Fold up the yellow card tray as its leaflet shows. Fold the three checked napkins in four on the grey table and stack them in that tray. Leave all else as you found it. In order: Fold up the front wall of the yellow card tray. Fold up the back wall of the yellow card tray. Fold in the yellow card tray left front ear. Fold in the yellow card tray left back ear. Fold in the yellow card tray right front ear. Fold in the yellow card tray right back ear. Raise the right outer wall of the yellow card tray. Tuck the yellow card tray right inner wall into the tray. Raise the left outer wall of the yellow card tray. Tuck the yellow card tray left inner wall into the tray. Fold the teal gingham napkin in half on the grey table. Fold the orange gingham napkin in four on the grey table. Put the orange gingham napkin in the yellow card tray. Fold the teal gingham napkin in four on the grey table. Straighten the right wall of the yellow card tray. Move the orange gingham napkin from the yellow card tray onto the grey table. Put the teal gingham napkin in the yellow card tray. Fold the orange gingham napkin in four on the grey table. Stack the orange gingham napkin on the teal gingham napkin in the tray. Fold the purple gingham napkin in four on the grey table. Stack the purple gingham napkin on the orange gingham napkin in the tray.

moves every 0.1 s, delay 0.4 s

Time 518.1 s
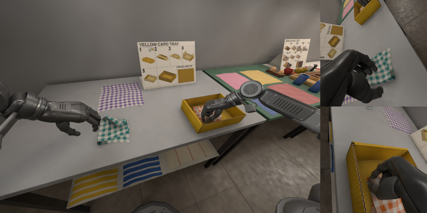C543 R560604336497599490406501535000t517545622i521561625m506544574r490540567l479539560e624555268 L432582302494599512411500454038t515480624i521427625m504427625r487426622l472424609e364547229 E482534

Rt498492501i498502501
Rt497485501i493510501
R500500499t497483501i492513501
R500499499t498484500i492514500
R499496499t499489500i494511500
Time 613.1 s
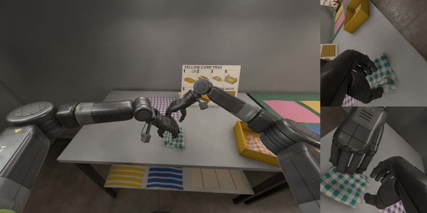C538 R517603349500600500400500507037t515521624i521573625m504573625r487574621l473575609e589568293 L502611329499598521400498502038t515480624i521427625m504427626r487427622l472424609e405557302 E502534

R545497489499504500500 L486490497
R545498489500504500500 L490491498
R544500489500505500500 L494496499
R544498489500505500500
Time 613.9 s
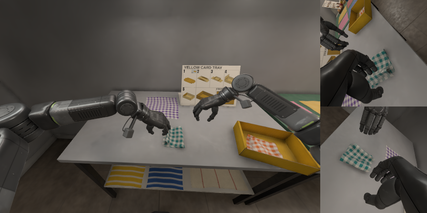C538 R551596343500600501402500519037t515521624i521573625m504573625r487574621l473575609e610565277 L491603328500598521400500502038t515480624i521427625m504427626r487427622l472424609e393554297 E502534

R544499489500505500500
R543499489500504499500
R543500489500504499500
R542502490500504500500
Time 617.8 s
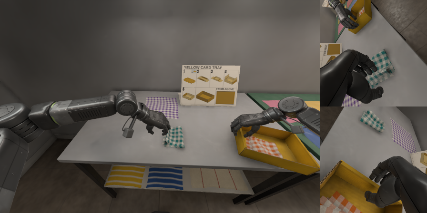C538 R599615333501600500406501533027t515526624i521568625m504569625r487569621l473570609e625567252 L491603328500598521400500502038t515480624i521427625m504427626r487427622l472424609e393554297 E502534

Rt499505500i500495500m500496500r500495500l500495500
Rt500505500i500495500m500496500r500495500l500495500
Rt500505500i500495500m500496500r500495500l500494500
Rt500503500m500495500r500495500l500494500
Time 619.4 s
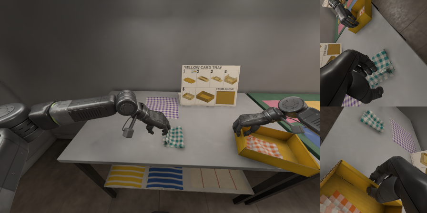C538 R599615333501600500406501533005t515536625i521556626m504556625r487555621l472553610e625567252 L491603328500598521400500502038t515480624i521427625m504427626r487427622l472424609e393554297 E502534

R497498499500499500500
R494498499
R491498500500497500500
R489499500500497500500
R487499499500496500500
R486498499500496500500
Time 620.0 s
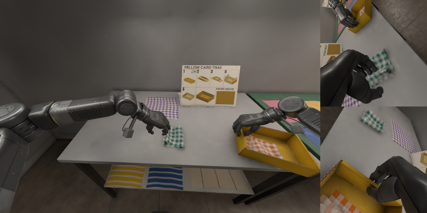C538 R599615333501600500406501533005t515536625i522556625m504556625r487555621l473553610e625567252 L491603328500598521400500502038t515480624i521427625m504427626r487427622l472424609e393554297 E502534

R486498499500495500500
R486498500501495500500
R486499499501495500500t500512496i499492497
R486499499500496500500
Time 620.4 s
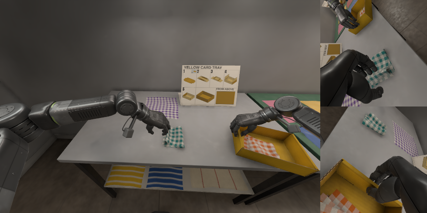C538 R595615333500600500404501529005t515536625i522556626m504556625r487555621l473553610e624567253 L491603328500598521400500502038t515480624i521427625m504427626r487427622l472424609e393554297 E502534

R487499499500496500500
R486498499500495500500
R486499499500495500500
R486499500500495500500
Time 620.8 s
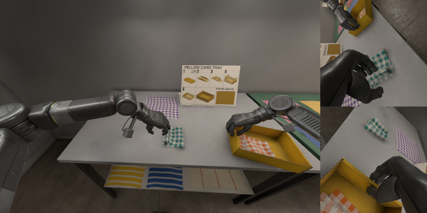C538 R590615333500600500403500522005t516536624i521556626m504556625r487555621l473553610e623568255 L491603328500598521400500502038t515480624i521427625m504427626r487427622l472424609e393554297 E502534

R486499500500496500500
R486498499500496500500
R486499499500495500500e497498507
R486499499500495500500
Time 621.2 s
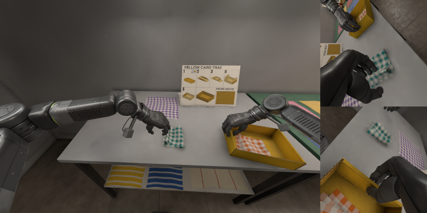C538 R584615333500600500401500516005t515536624i521556625m504556625r487554621l473553610e622569258 L491603328500598521400500502038t515480624i521427625m504427626r487427622l472424609e393554297 E502534

R486498499500495500500t499512496
R486499499500496500500
R487499500500496500500
R488499500500496500500
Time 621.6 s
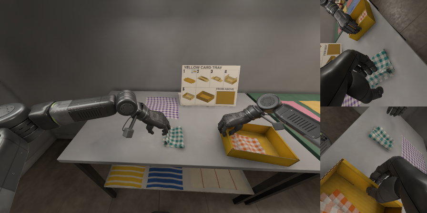C538 R579615333500600500401500510005t515536624i521556625m504555625r487554621l473552610e621569260 L491603328500598521400500502038t515480624i521427625m504427626r487427622l472424609e393554297 E502534

R490499499500497500500
R492499499500498500500
R495499499
R497499499500499500500
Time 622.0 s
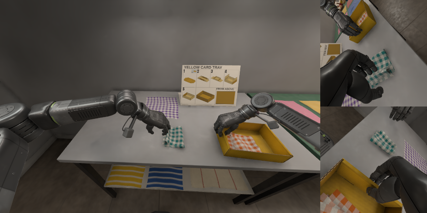C538 R575615333500600500400500505005t515535624i521556625m504555625r487554621l473552609e619569263 L491602328500598521400500502038t515480624i521427625m504427626r487427622l472424609e393554297 E502534

hold
hold
hold
Rt499506499i500496499m500499500
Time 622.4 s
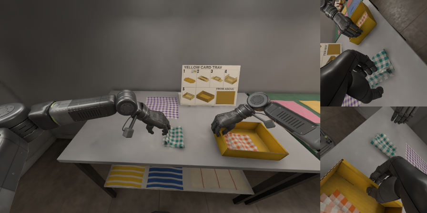C538 R571615333500600500400500501005t515535624i521556625m504555625r487554621l473552609e618570264 L491602328500598521400500502038t515480624i521427625m504427626r487427622l472424609e393554297 E502534

Rt499500500i500499500m500499500
Rt500499500i500501500m500501500r500501500l500501500
Rt500499500i500502500m500502500r500502500l500502500
Rt500498500i500502500m500503500r500503500l500503500
Rt500498500i500503500m500503500r500504500l500504500
Rt500492500i500508500m500509500r500509500l499511500
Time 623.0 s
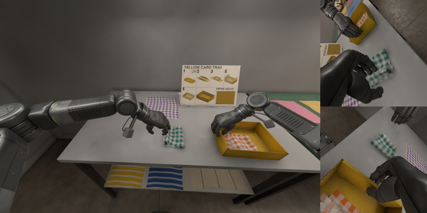C538 R571615333500600500400500500007t515534625i521557626m504556625r487554621l473552609e618570264 L491602328500598521400500502038t515480624i521427625m504427626r487427622l472424609e393554297 E502534

Rt500489499i500513499m500513500r500511500l499517500
Rr500510500l500514500
Ri500507500m500507500r500509500l501509500
Rl500505500
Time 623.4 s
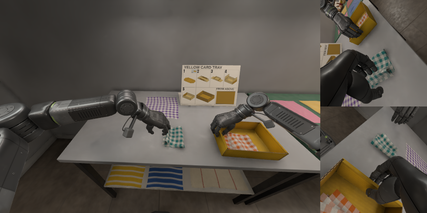C538 R571615333500600499400500500013t515532625i521559626m504559625r487558621l473556609e618570264 L491602328500598521400500502038t515480624i521427625m504427626r487427622l472424609e393554297 E502534

hold
hold
hold
hold
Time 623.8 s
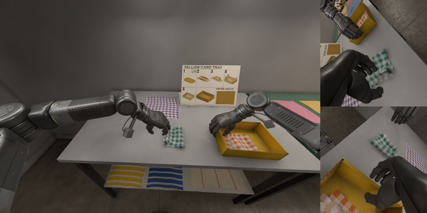C538 R571615333500600500400500500035t515522624i521572625m504572625r487571621l473573610e618570264 L491602328500598521400500502038t515480624i521427625m504427626r487427622l472424609e393554297 E502534

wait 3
R499493499
R499488499
R499480500
R499475500
R497471500
R496471500
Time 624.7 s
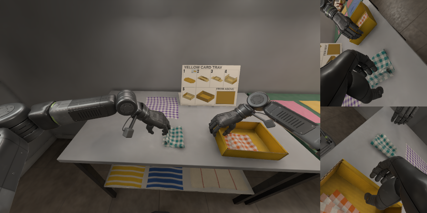C538 R571613333500600500400500500036t515521624i521572625m504572625r487573621l472575610e618570264 L491602328500598521400500502038t515480624i521427625m504427626r487427622l472424609e393554297 E502534

R494471501
R494473502
R494478502
R496484501
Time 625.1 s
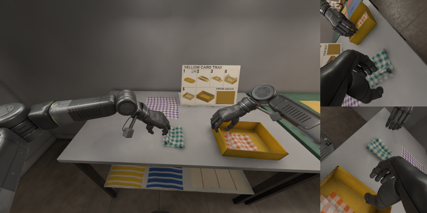C538 R571604334500600500400500500036t515521624i521572625m504572625r487573621l472575610e618567265 L491602328500598521400500502038t515480624i521427625m504427626r487427622l472424609e393554297 E502534

R497491499
hold
hold
hold
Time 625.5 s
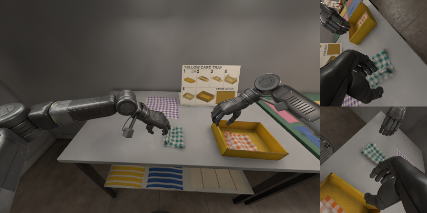C538 R569595335500600500400500500036t515521624i521572625m504572625r487573621l472575610e617564268 L491602328500598521400500502038t515480624i521427625m504427626r487427622l472424609e393554297 E502534

B500496500
B500486500
B500471500
R504500499 B500458501
B500449501
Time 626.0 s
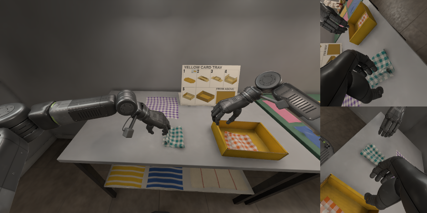C538 R569593335500600500400500500036t515521624i521572625m504572625r487573621l472575610e617563268 L491602328500598521400500502038t515480624i521427625m504427626r487427622l472424609e393554297 E502534

B500447500
B500452500
B500463500
B500477501
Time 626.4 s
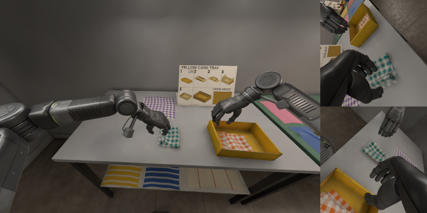C538 R570593335501600500400501500036t515521624i521572625m504572625r487573621l472575610e619563268 L492603328501598521400500502038t515480624i521427625m504427626r487427622l472424609e396554297 E502534

B500491500
hold
hold
hold
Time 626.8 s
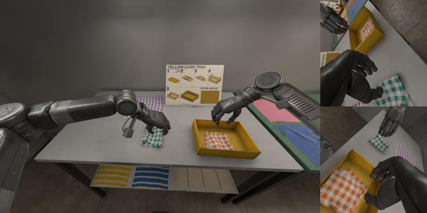C538 R568594335499600500400499500036t515521624i521572625m504572625r487573621l472575610e615563268 L490602328499598521400499502038t515480624i521427625m504427626r487427622l472424609e391554296 E502534

hold
hold
hold
hold
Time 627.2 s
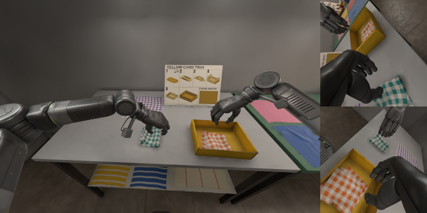C538 R568593335500600500400500500036t515521624i521572625m504572625r487573621l472575610e616563269 L490602328500598521400500502038t515480624i521427625m504427626r487427622l472424609e392554296 E502534

hold
R497499500t500504500i500496500m500496500r500497500l500497500 L505498499t500497500i500504500m500505499r500504500l500505500
R495501502500501500500t500509500i500495500m500491500r500491500l500492500 L513498498t500496500i500505500m500506499r500505500l500506500
R492502504500502500500t500510500i500495500m500495500r500490500l500490500 L522496497500501501500t500496500i500505500r500505500
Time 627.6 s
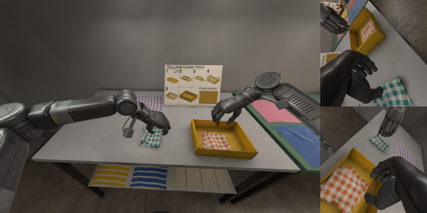C538 R569593335500600500400500500036t515521624i521572625m504572625r487573621l472575610e617563268 L491602328500598521400500502038t515480624i521427625m504427626r487427622l472424609e393554297 E502534

R490503506500503500500t500503500i500495500m500495500r500495500l500495500 L527496497t500496500i500505500m500504500r500505500l500505500
R489503507501503500500t500503500i500495500m500497500r500497500l500497500 L532495497500501502500i500505500m500504500r500505500l500505500
R488503507501503500500t501502499i500498499m500499499 L533495497t500497500i500505500m500504500r500505500l500505500
R488504506500503500500t502515496i499493498m501496499 L535494496501500501500t500497500i500505500m500504500r500505500l501505500e533491513
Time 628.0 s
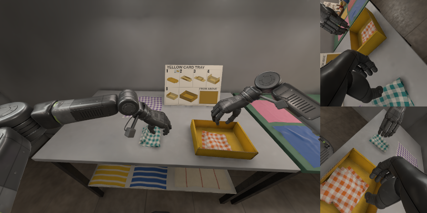C538 R568594335500600500400500501029t515525624i521569626m504568625r487570621l472572610e617564269 L494602327500598521400500502032t515478624i521430625m504431625r487430622l472428609e396554298 E502534

R487505506500503500500t500499500i500499500m501500500 L535494496501500501500t500496500i500505500m500504500r500505500l501505500
R488507505500503500500t501508498i500494499m500497500 L535495496t500496500i500505500m500504500r500505500l500505500
R490509504t499494502i500502501m500500501 L535496496500501502500t500496500i500505500m500504500r500505500l500504500
R491511503501501500500t500504499i500498499m500499499 L535497496t500496500i500503500m500504500r500503500
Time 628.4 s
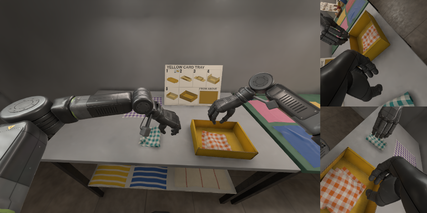C538 R564595338500600500400500505018t515531624i521564625m504563625r487563621l472565610e615564271 L506601327498598520400497503023t515474624i521437625m504436625r488436622l472434609e407553303 E502534

R492512502t499494502i500503501m500501500 L535497495500502501500t499496500m500503500
R494512501 L534499494501502501500t499496500e535495503
R495512500 L534500493501502502500t500496500
R496512499m500500501 L534500493501502502500i500502499
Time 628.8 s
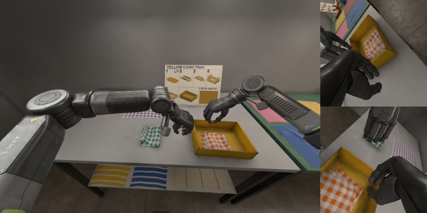C538 R560598341500600500400500508008t516537622i521559624m504561625r487563621l472565610e613566273 L520599325496598521400495503013t516470624i521442626m504441625r487442622l472440609e421550307 E502534

R496512499 L534502493500502502500t501490497i500506498m500503499
R496509499 L533505493500502501500t500498500i500501500m500500501
R497506499 L530510494500502501500t501493498i500503499m500501500
R498503499 L522519495t500503502i500497501m500499501
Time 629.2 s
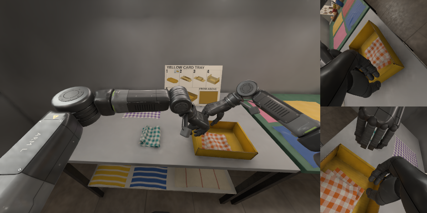C538 R558604342500600500400500509015t515532624i521562625m504562625r487563621l472565610e612568274 L534600324494598521400493506006t515465624i521444626m504443625r488443622l473441609e436548309 E502534

L513527497
L505532498501500500500t499503501
L501529499e504525499
L500524499
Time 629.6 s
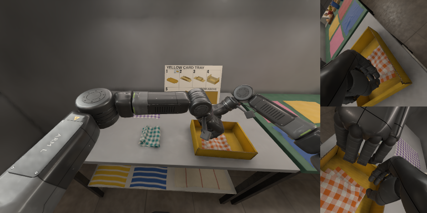C538 R556609342500600500400500509016t515531624i521562625m504562626r487563621l472565610e611570273 L547602321492597521401490509000t515460623i521447625m504444625r488443622l473441609e450550308 E502534

R499498499 L500518499
L500509499
hold
hold
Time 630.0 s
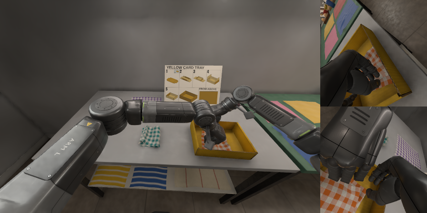C538 R556609342500600500400500509016t515531624i521562625m504562626r487563621l472565610e611571273 L551612321491597522401489509003t515462625i521444625m504444626r488443622l473441609e454558308 E502534

hold
hold
hold
L498498499
